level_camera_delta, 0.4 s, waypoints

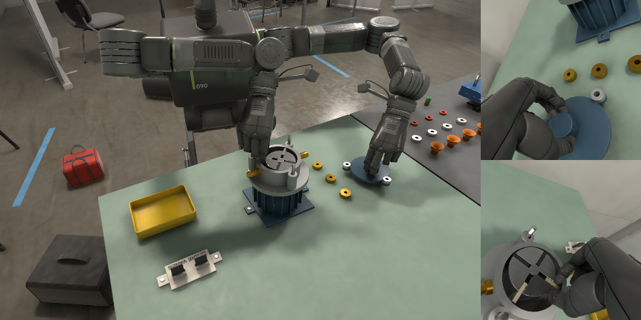R 31 467 562, 0 100 0, -26 0 -96, 1, tips 16 34 124, 16 57 125, 6 44 74, -10 40 66, -21 39 60. L 333 572 632, 0 100 0, 54 0 84, 28, tips 15 -25 124, 24 -68 125, 6 -68 125, -10 -43 56, -22 -42 51. Base. Camera 1417, -3 65 76, 100 5 0

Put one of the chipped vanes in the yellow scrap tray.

R499505500500500500502t500500500i499504501m500500500r500500500l500500500 L500499500500500500485t502476493i498514496m500511497r500500500l500500500 B500500500
